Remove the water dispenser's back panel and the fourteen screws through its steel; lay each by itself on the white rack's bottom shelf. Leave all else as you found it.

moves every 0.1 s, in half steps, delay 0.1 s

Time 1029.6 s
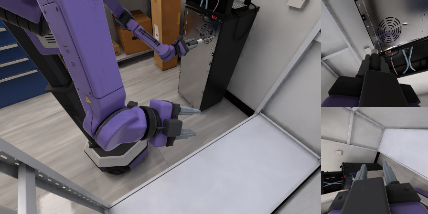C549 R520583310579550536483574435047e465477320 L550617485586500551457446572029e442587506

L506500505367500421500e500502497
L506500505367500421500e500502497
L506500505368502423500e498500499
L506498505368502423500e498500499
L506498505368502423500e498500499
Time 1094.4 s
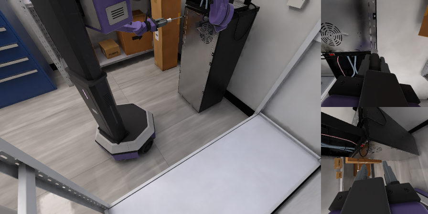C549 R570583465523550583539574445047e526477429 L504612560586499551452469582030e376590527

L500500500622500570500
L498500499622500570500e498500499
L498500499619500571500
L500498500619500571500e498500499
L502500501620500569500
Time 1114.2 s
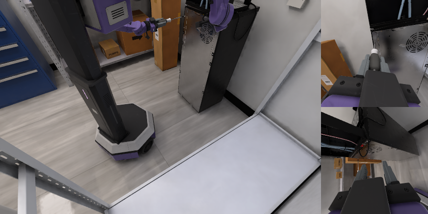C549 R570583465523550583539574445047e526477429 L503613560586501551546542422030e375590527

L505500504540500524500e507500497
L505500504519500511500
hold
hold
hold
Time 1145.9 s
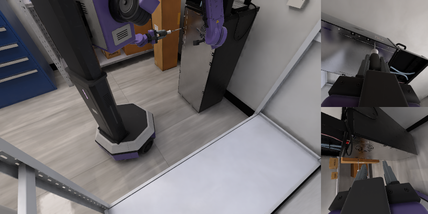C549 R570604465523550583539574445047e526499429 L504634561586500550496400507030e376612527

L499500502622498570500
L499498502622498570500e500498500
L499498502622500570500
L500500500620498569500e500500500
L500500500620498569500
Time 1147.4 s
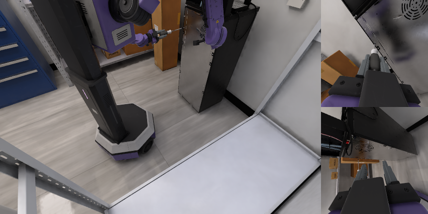C549 R570604465523550583539574445047e526499429 L505634561586500552535572440030e377611529

hold
L504498505460500476500e502502497
L505498506421500453500
L506498505387500434500e504502495
L506500505376498426500e505502494
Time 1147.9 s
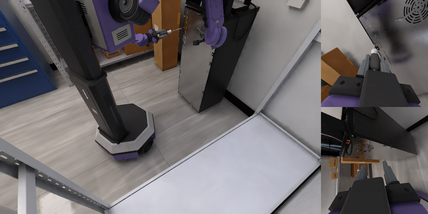C549 R570604465523550583539574445047e526499429 L505634561586501551541560431030e377611529

L506498505371498422500e505504494
L506498505368498423500e505504494
L506498505367500421500e504502495
L505498506367500421500e504502495
L506498505367498421500e505502496
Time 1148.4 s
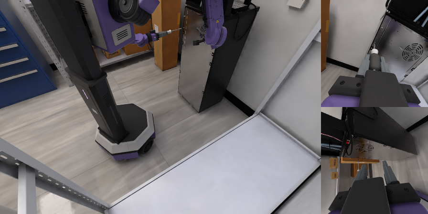C549 R570604465523550583539574445047e526499429 L505634561586501551548465419030e377611528

L506498505368498423500e505502496
L506498505368498423500e505502496
L506500505368498423500e505502496
L505500506367498421500e505500496
L506500505367498421500e505500496
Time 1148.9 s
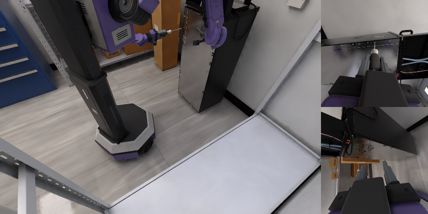C549 R570604465523550583539574445047e526499429 L505634561586500551515404475030e377611527

L505500506367498421500e505500496
L505500506367498421500e505502496
L505500506367498421500e504502498
L505498506367498421500e506502499
L505498506368498423500e506500499
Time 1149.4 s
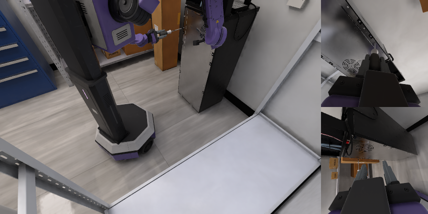C549 R570604465523550583539574445047e527499429 L505634561586500551462433564030e377612527

L505498506368498423500e506500499
L505500506368498423500e505500496
L506500505367498421500e505502496
L506500505367498421500e505502496
L505500504376498426500e504502498
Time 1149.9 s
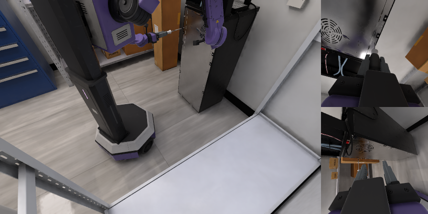C549 R570604465523550583539574445047e526499429 L504634561586500551451529582030e377612527

L500500503414498448500
L497498500460498476500
L494498501502498501500
L497498500530500517500e497500498
L497500500561500534500
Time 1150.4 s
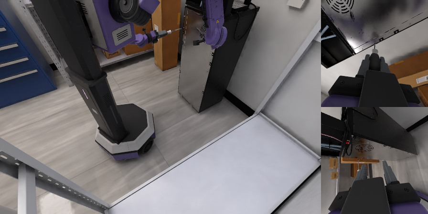C549 R570604465523550583539574445047e526499429 L504634561586500551468578554030e377612527

L500498500587498550500e501500496
L500498500606498562500e500500497
L500498500617498567500e500502497
L499500502620500569500
L500500503620500569500e498500499
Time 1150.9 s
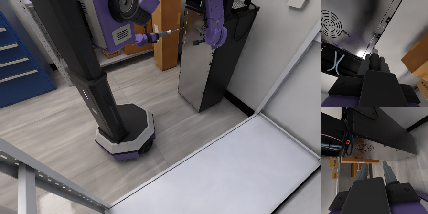C549 R570604465523550583539574445047e527499429 L504634560586500551450523584030e376612527

L499498502620500569500
L500498500620498569500e501502496
L500500500620498569500
L500500500622498570500e500502497
L500500500622500570500e500500497
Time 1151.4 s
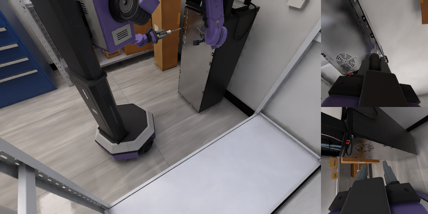C549 R570604465523550583539574445047e526499429 L504634561586500551462434565030e376612527

L499498502622500570500
L500498500620500569500e501500498
L502498501620498569500
L502498501620498569500e501502498
L500500500622498570500
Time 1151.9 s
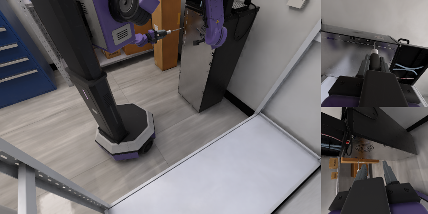C549 R570604465523550583539574445047e527499429 L504634561586500550506401491030e376612527

L499498502622498570500e500500500
L499500502622500570500
L499498502620500569500e500500500
L500500500620498569500
L500500500620498569500e501500498
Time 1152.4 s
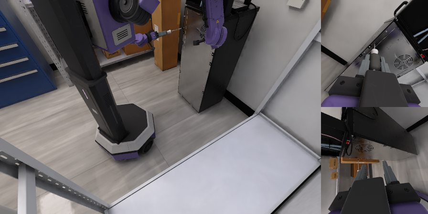C549 R570604465523550583539574445047e526499429 L504634561586501551542444429030e376611528

L500500500620498569500
L499498502622498570500e500498503
L500498503616498569500
L502498504595498556500e504500501
L506498505570498540500
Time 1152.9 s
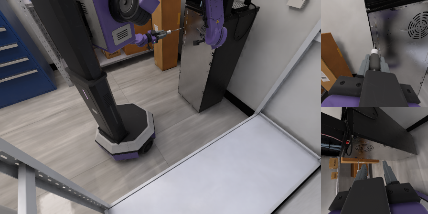C549 R570604465523550583539574445047e526499429 L504635561586501551546544423030e376611528

L506500505541498522500
hold
hold
hold
hold
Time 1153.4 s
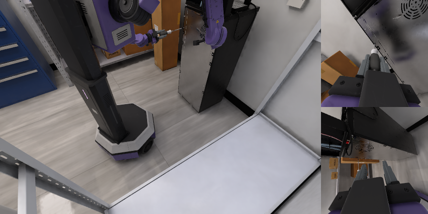C549 R570604465523550583539574445047e526499429 L504635561586500551535573441030e377611529

L504498505460498476500e502502497
L506500505421500453500
L506500505390500433500e504502495
L506500505376500426500e505502494
L506498505370500424500e503504492
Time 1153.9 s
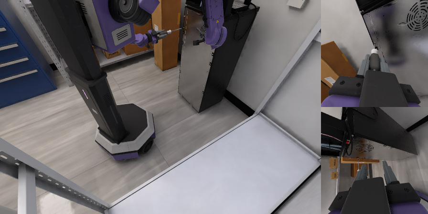C549 R570604465523550583539574445047e526499429 L504635561586500551546544423030e377611529

L506498505368500423500e504502495
L506498505368498423500e504502495
L506498505368498423500e505502496
L506498505367498421500e505502496
L506500505367500421500e504502498
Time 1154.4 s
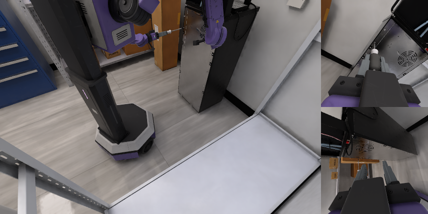C549 R570604465523550583539574445047e526499429 L504634561586500551543447427030e377611527

L506500505367498421500e505500496
L506500505368498423500e505500496
L506498505368498423500e504500498
L505500506367500421500e504500498
L505500506368500420500e504502498
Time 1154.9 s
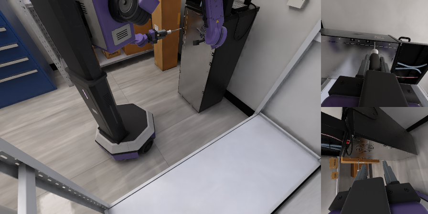C549 R570604465523550583539574445047e527499429 L504634560586500551500400501030e377612527

L505500506367500421500e504500498
L506498505368498423500e506500499
L506498505368498423500e506500499
L506500505368498423500e506500499
L505500506367500421500e504500498
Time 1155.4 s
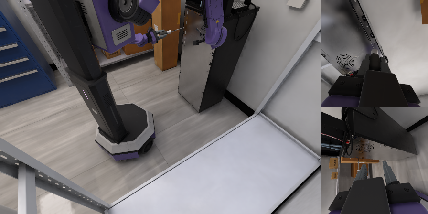C549 R570604465523550583539574445047e526499429 L504634561586500551456450575030e377612527

L505500506367500421500e504500498
L505500506367500421500e504500498
L506500505368498423500e506502499
L505498504375498427500e504502498
L502498501
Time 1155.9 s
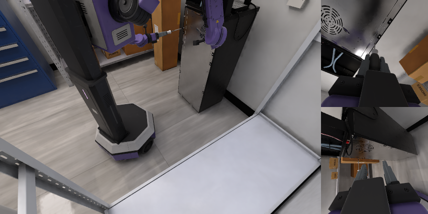C549 R570604465523550583539574445047e526499429 L504635561586499551453539579030e377612526

L497498500460498476500
L496500499503498500500
L497500500530498517500
L497500500561500534500e498500499
L499498502587500550500
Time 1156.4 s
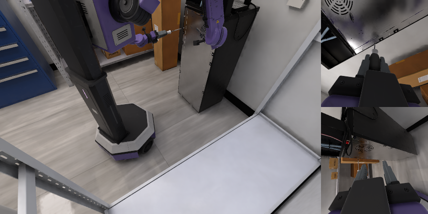C549 R570604465523550583539574445047e526499429 L504634560586500552466574558030e376612526

L500500500606500562500e498502496
L500500500615498566500
L500500500620498569500e500502497
L500498500620498569500
L499498502622498570500e500500497
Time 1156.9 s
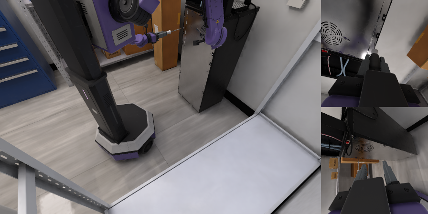C549 R570604465523550583539574445047e526499429 L504635560586499551449504586030e376612527

L499498502620498569500
L499498502620498569500e500500497
L502500501620498569500
L502498501622498570500e500502497
L500498500622498570500
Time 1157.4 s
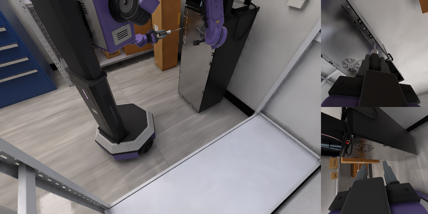C549 R570604465523550583539574445047e527499429 L504635560586500551469421553030e376612527

L499498502622498570500e500502497
L500498503620498569500
L500498503620498569500e501500498
L499500502620498569500
L500498500622498570500e501500498
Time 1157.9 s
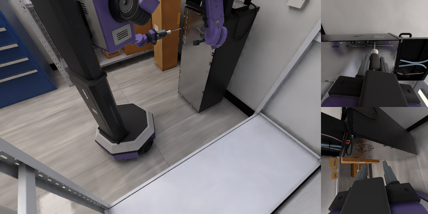C549 R570604465523550583539574445047e526499429 L504635560586500551515405474030e376612527

L500500500622498570500
L500500500622498570500e501500498
L500498500620498569500
L500498500619498571500e500500500
L500498500619498571500e502500501
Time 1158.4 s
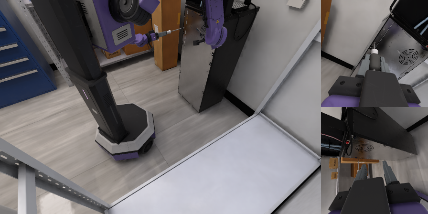C549 R570604465523550583539574445047e527499429 L504635560586500551549470418030e376611527

L500500503622498570500e500500500
L500500503619498568500
L502500504595498556500
L506500505570498540500e507498500
L506500505540500524500e506500499
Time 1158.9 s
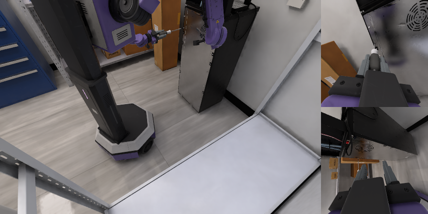C549 R570604465523550583539574445047e526499429 L504634560586500551542558430030e376611528

hold
hold
hold
L502500504500498500500
hold
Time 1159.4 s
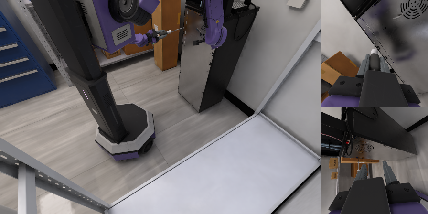C549 R570604465523550583539574445047e526499429 L504634561586500551535573442030e377611528

hold
L504500505460498476500
L506500505421500453500e504500498
L506498505387500434500e505502496
L506498505374500424500e504502495
L506498505368500423500e504502495
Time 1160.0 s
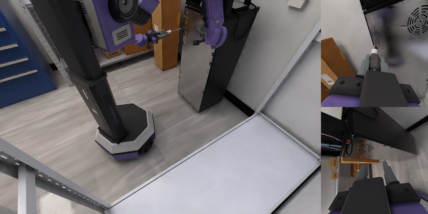C549 R570604465523550583539574445047e526499429 L504635561586500551548536420030e377611528

L506498505368498423500e505502496
L506498505368500423500e505502496
L506500505368498423500e505502496
L506500505368498420500e505502496
L506500505367498421500e505500496
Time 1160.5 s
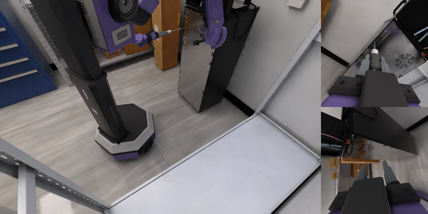C549 R570604465523550583539574445047e526499429 L504634561586500551543447427030e376612527

L505500506367500421500e504500498
L505498506368500423500e504500498
L505500506368500423500e504502498
L506498505368500423500e504502498
L506500505367498421500e504500498
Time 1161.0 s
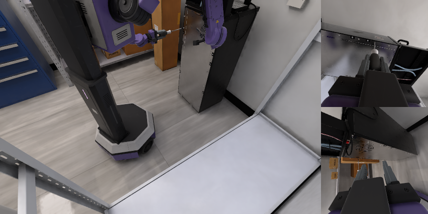C549 R570604465523550583539574445047e526499429 L504634561586500551494401510030e376612527

L506498505367498421500e506500499
L506500505367498421500e506500499
L505500506368500423500e504500498
L505500506368500423500e504500498
L505498506368500423500e504500498
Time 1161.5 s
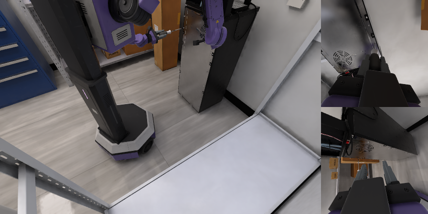C549 R570604465523550583539574445047e526499429 L504635560586500551454459579030e376612526

L506498505368498423500e506500499
L506500505367498421500e506500499
L506500505367498421500e506500499
L505500504376500426500e504500498
L500498503416500449500
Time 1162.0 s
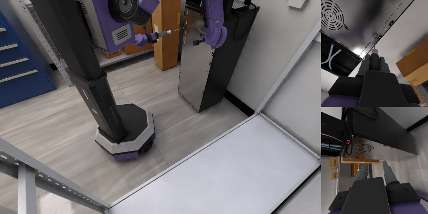C549 R570604465523550583539574445047e526499429 L504635560586500551458557571030e376612526

L497498500462498478500
L496498499502498501500
L497500500528498515500
L497500500560498533500e498500499
L500500500587500550500
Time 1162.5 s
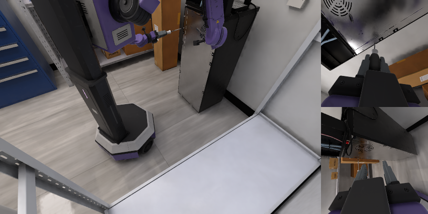C549 R570604465523550583539574445047e527499429 L504635560586500551464571560030e376612526

L500498500608498563500e500502497
L500498500616498569500
L500498500620498569500e500502497
L500500503620500569500
L499500502620500569500e500502497
